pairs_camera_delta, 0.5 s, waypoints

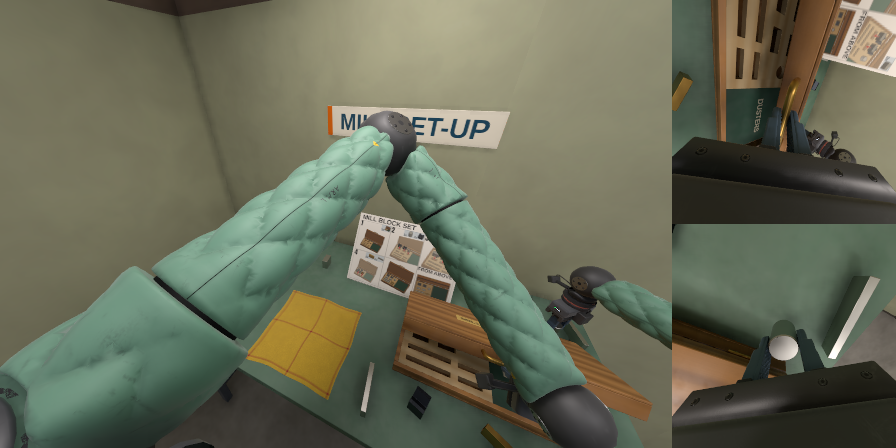R 717 338 736, 1 84 54, 97 -13 19, 35. L 397 326 515, 30 25 92, 29 -94 17, 10. Base. Head 22 32. Camera 1611, -1 -84 -54

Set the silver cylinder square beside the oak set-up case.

R: position x=+26 y=-16 z=-28 rotation rx=+0.0 ry=-10.9 rz=-7.3 grip=-35 | L: position x=+2 y=-1 z=-1 rotation rx=+0.1 ry=+0.2 rz=-0.1 grip=-3
